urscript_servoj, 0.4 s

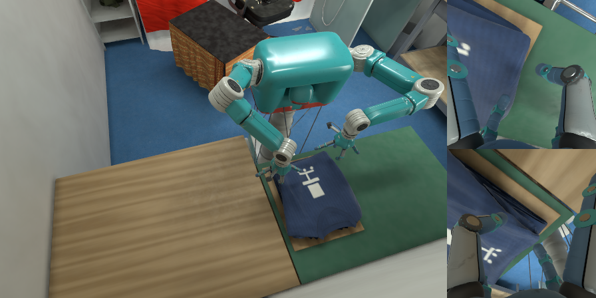R joints 118 57 -121 104 -59 55 56, 465 -213 131, 0 8 -100, -100 10 1, 52, tips 0 -32 123, 93 0 111, 0 32 123, -92 0 112. L joints 98 43 -83 111 -86 78 -109, 409 79 133, 8 -3 -100, -96 28 -9, 51, tips 0 32 123, 95 0 110, 0 -32 123, -92 0 112. Torso joints 373. Base. Camera 871 -534 1132, -49 9 -86, 19 98 0
servoj([2.0669, 0.9974, -2.1076, 1.8070, -1.0303, 0.9650, 0.9720]) # right
rq_move(151) # right
set_thumb([0.000, -0.032, 0.123]) # right
set_index([0.093, 0.000, 0.111]) # right
set_middle([0.000, 0.032, 0.123]) # right
set_ring([-0.092, 0.000, 0.112]) # right
servoj([1.7132, 0.7511, -1.4442, 1.9339, -1.4978, 1.3649, -1.9021]) # left
rq_move(152) # left
set_thumb([0.000, 0.032, 0.123]) # left
set_index([0.095, 0.000, 0.110]) # left
set_middle([0.000, -0.032, 0.123]) # left
set_ring([-0.092, 0.000, 0.112]) # left
set_torso([0.373])
set_base([0.000, 0.000, 0.0000])

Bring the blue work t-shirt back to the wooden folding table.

servoj([2.1254, 0.8971, -2.1308, 1.8970, -1.0770, 0.9307, 1.0389]) # right
rq_move(152) # right
set_thumb([0.000, -0.032, 0.122]) # right
set_index([0.097, 0.000, 0.107]) # right
set_ring([-0.096, 0.000, 0.109]) # right
servoj([1.7227, 0.6499, -1.4530, 1.8351, -1.4549, 1.3818, -1.6969]) # left
rq_move(151) # left
set_index([0.097, 0.000, 0.108]) # left
set_ring([-0.097, 0.000, 0.108]) # left
set_base([0.000, 0.000, 0.0004])
